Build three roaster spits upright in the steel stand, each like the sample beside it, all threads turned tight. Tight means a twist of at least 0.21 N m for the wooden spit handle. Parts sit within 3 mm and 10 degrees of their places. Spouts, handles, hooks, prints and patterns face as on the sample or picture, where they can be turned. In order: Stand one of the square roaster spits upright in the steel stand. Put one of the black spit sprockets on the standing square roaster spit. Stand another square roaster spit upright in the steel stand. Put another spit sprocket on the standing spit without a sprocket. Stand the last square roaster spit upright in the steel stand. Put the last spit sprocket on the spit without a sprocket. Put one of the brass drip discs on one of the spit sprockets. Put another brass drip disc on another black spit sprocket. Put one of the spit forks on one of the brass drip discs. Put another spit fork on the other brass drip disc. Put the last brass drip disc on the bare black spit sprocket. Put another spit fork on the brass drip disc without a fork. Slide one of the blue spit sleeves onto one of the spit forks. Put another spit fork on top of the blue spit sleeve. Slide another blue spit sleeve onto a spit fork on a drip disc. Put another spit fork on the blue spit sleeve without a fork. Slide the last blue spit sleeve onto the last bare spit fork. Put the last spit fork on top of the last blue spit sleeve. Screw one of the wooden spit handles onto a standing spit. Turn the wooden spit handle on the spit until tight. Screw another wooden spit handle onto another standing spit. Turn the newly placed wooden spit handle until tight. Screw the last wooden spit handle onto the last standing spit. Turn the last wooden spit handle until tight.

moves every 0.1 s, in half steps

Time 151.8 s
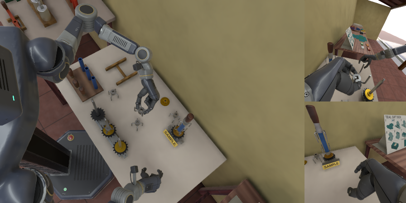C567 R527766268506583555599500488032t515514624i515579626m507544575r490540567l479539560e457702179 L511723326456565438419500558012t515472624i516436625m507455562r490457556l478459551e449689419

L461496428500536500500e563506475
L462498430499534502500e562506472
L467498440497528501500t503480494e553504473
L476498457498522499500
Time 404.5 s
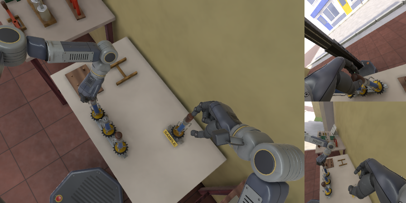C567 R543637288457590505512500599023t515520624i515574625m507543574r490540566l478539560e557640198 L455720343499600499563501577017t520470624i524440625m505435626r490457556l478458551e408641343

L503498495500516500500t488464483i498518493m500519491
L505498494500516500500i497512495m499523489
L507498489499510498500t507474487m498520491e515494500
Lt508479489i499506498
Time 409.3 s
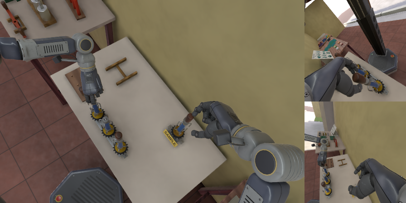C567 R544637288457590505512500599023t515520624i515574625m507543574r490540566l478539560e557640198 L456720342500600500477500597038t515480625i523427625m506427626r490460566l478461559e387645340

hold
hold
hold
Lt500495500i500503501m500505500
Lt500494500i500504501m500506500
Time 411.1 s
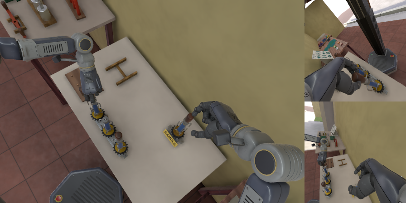C567 R544637287457590505512500599023t515520624i515574625m507543574r490540566l478539560e557640198 L455720342500600500477500597021t515471624i524435625m506435625r490460559l479460554e387646340

hold
hold
Lr500499499l500499498
L497498499500502500500
L497498499500510500500
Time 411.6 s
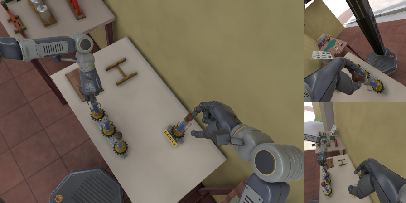C567 R544637287457590505512500599024t515520624i515574625m507543574r490540566l478539560e557640198 L455720342500600500479500598021t515471624i524435625m506435625r490458557l478458551e387646340

L497498499500520500500r499499499
L499498498500532500500
L499498498500542500500e545486509
L499498498500546500500t502471489i497515495
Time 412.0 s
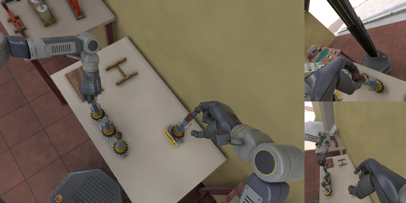C567 R544637287457590505512500599023t515520624i515574625m507543574r490540566l478539560e557640198 L455720343500600500505500600021t518471624i524435625m506435625r490458556l478458551e393644342

L497498497500544500500r500499500
L497498497500536500500t499468487i497517494m500514494
L496498499500526500500t498464484i498520493m500515493
L496498499500516500500t496463483i498521492m500516493
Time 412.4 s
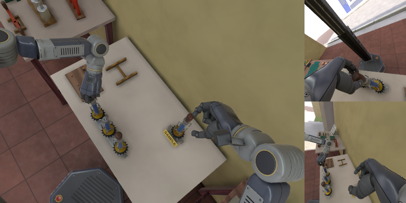C567 R544637287457590505512500599024t515520624i515574625m507543574r490540566l478539560e557640198 L456720342500600499529500596020t523471624i523434626m506437625r490457556l478458551e400643342

Lt494463483
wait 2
Lt495472489i498516495m500512495
L496498499503500501500t497490497i499506498m500504498
Lt500501500i500499500m500499500
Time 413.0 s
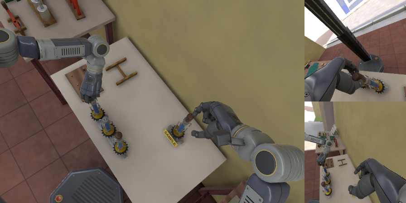C567 R544637287457590505512500599023t515520624i515574625m507543574r490540566l478539560e557640198 L456720342500600500529500596020t523471624i524434626m505437625r490457556l478458551e401643342

L496498499500500500500t500502500i500498500m500498500
L496498499500498500500t500503500i500497500m500497500
L497500499500494500500t500503500i500496500m500496500
L497500499500476500500t496507500i500495500m501492500r500502503l501502502e487500500
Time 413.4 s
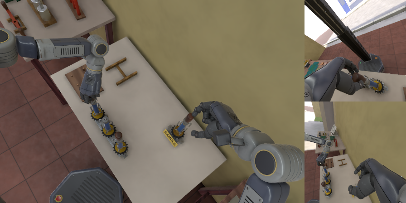C567 R544637287457590505512500599024t515520624i515574625m507543574r490540566l478539560e557640198 L455720342500600500527500596028t523475624i524430626m505433625r490457556l478458551e400643342

L497500499500454500500t494505500r500501503l500501503
L497498499499434498500t494503500m501496500r500502506l501502505
L499498496499420498500t496501500r500501505e427516487
L497498497500416500500m500501500r500500504l500500502
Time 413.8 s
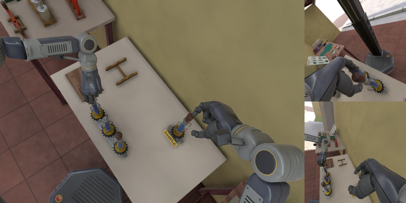C567 R544637287457590505512500599023t515520624i515574625m507543574r490540566l478539560e557640198 L456720342500600500480500598038t517479624i524427626m507426625r490459562l479460556e388645341

L497498499502416499500r500500502l500500502e419512475
L497500499502416499500t499500500r500500502
L497500497500416500500l500500502e425506467
L499498496499414498500r500500502
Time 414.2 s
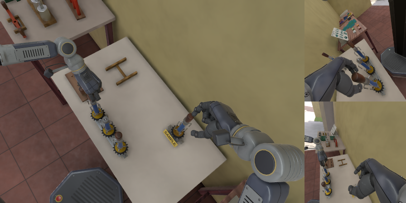C567 R543637287457590505512500599024t515520624i515574625m507543574r490540566l478539560e557640198 L455720342499600500425499566037t515480624i524427626m506427625r490459565l478460558e370647334

L499498498499416498500e441490472
L499498498499432498500
L500498500500450500500l501501501
L501498497500472500500
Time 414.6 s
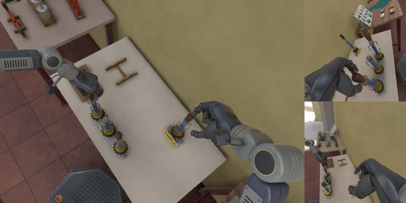C567 R543637287457590505512500599024t515520624i515574625m507543574r490540566l478539560e557640198 L455720342500600500402500520037t515480624i524427626m506427625r490459566l478460559e360645330

hold
hold
hold
L497480499t500503500i500497500m500496500
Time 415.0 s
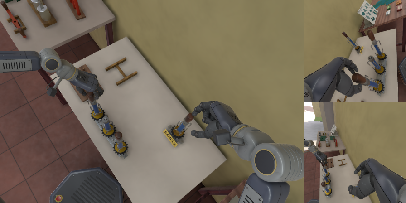C567 R544637288457590505512500599023t515520624i515574625m507543574r490540566l478539560e557640198 L455720342500600500401500516037t515480624i524427626m506427625r490459566l479461560e359644330

L497462499500498500500
L497462503500496500500e498472507
L498474513500494500500e500480506
L499502530500486500500
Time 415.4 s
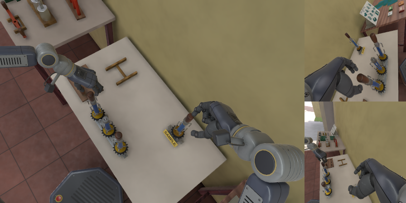C567 R543637287457590505512500599024t515520624i515574625m507543574r490540566l478539560e557640198 L455713343500600500401500514043t515482624i524424626m506424625r490459566l479461560e358639330

L498532549500478500500
L498558559500472500500
L495574564500468500500e521538500
L484582562502464499500e520540496
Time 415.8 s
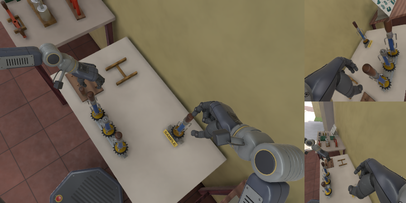C567 R544637288457590505512500599023t515520624i515574625m507543574r490540566l478539560e557640198 L455725357500600499400500493044t515482624i524424626m506423625r490459566l479461560e361646330

L474586556502464499500e513542489
L462586547502464499500e510546484
L452586540502464499500e507546481
L444586536502466499500e503546476
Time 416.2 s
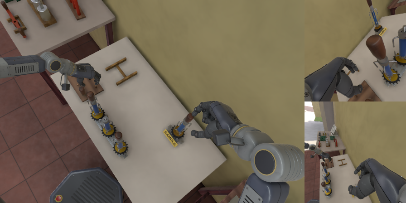C567 R543637287457590505512500599024t515520624i515574625m507543574r490540566l478539560e557640198 L447744368500600500406500466044t515482624i524424626m506423625r490459566l479461560e363655327

L443586532500466500500
L443578526500468500500
L446570521502470499500
L455556516503476501500
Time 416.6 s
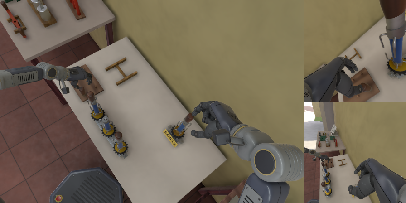C567 R543637288457590505512500599023t515520624i515574625m507543574r490540566l478539560e557640198 L435762374501600500417500444044t515482624i524424626m506423625r490459566l479461560e364666320

L466540511501484502500
L481520506500492500500
hold
hold
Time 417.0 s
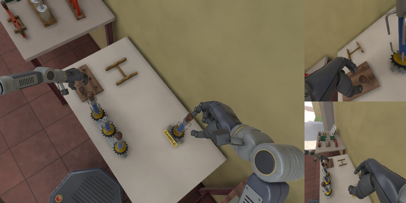C567 R543637287457590505512500599023t515520624i515574625m507543574r490540566l478539560e557640198 L430768376500600500422500438044t515482624i524424626m506423625r490459566l479461560e365670317

hold
hold
hold
L501496497
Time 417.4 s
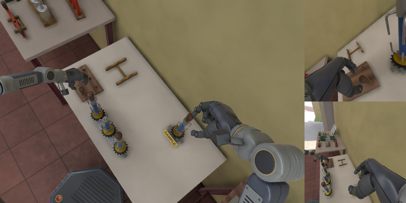C567 R543637288457590505512500599023t515520624i515574625m507543574r490540566l478539560e557640198 L431768376500600500422500438044t515482624i524424626m506423625r490459566l479461560e365670317

hold
hold
hold
L499514498500498500500t500499500i500501500m500501500
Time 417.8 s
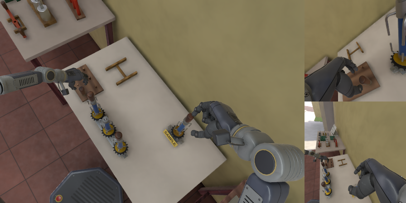C567 R543637288457590505512500599023t515520624i515574625m507543574r490540566l478539560e557640198 L431768376500600500422500438044t515482624i524424626m506423625r490459566l479461560e365670317

L499532498
L501538496500496500500
L501536496
L499532496
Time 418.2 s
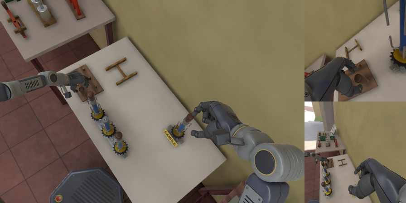C567 R544637288457590505512500599024t515520624i515574625m507543574r490540566l478539560e557640198 L431776376500600500423500436042t515482624i524425626m506424625r490459566l479461560e371676314

L499524496
L497512499
L497502499
hold
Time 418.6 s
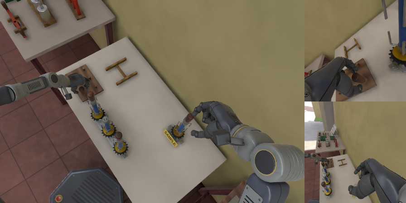C567 R544637287457590505512500599023t515520624i515574625m507543574r490540566l478539560e557640198 L431779376500600500423500436042t515482624i524425626m506424625r490459566l479461560e374679312

hold
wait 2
Lt500495500i500506500m500505500
hold
Lt500495500i500506500m500505500
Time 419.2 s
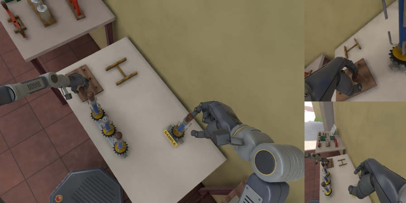C567 R544637287457590505512500599023t515520624i515574625m507543574r490540566l478539560e557640198 L431779376500600500423500436033t515477624i524430626m506429625r490459566l479461560e373679312

Lt500496500i500506500m500505500
Lt500496500i500506500m500505500
Lt500496500i500507500m500505500
Lt500500499i500502500m500505500
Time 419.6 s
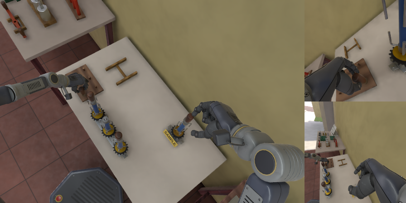C567 R544637287457590505512500599023t515520624i515574625m507543574r490540566l478539560e557640198 L431779376500600500423500436025t515475625i524435626m506434626r490459566l479461560e373679312

Lt500498500i500503499m500501500
Lt501491498i499506498m500503498r500500499l500500499
Lt501484496i499508497m500505497r500500497l500500497
Lt501486497i499507498l501500497
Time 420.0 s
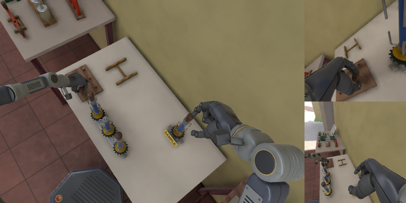C567 R543637288457590505512500599023t515520624i515574625m507543574r490540566l478539560e557640198 L431779376500600500423500436023t515474624i524436626m507435625r490459564l479461558e373679312

Lr500500497l501499497
Lt502487497i499508498r500500497l501499497
Lr500500497
L499486498e492486513
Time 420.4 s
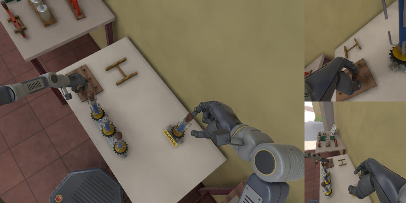C567 R543637287457590505512500599024t515520624i515574625m507543574r490540566l478539560e557640198 L431778376500600500423500436023t515474624i525436626m507435625r490460561l479460554e373679312

L500466500i498508498r500500497l500500498e474468525
L500446500
L501434497500498500500t502486497r500499497l500499498
L506426492t502484496i498509497m499506498
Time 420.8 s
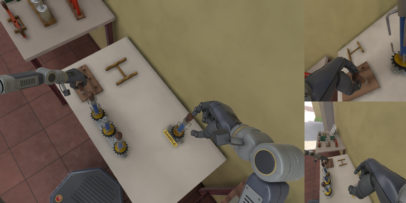C567 R543637288457590505512500599023t515520624i515574625m507543574r490540566l478539560e557640198 L431766376500600500423500436023t515473624i524436626m507435625r490459558l479459552e366669319

L513426488500496500500t502483495i498510497m499507498l500499499e469448520
L521424485497494499500t502482495i498511497r500499499
L529418485497492499500l500499499
L534414483500492500500r499499499
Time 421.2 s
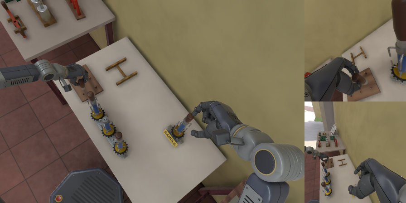C567 R543637288457590505512500599023t515520624i515574625m507543574r490540566l478539560e557640198 L437749373500600500426500432022t515473624i524436626m506436625r490458557l478458551e359662319

L540412481500490500500
L544410480500488500500
L550410474500488500500
L556412470500486500500
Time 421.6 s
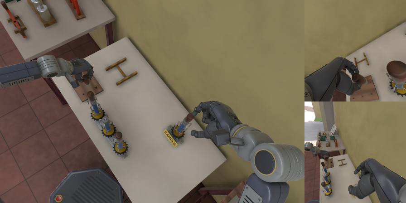C567 R543637288457590505512500599023t515520624i515574625m507543574r490540566l478539560e557640198 L447729368500600500433500426022t515473624i524436626m506436625r490458556l478458551e358664316

L560414463500486500500e530504522
L563422453500486500500e539502530
L564434444500486500500e551510528
L568448435500486500500e563516526
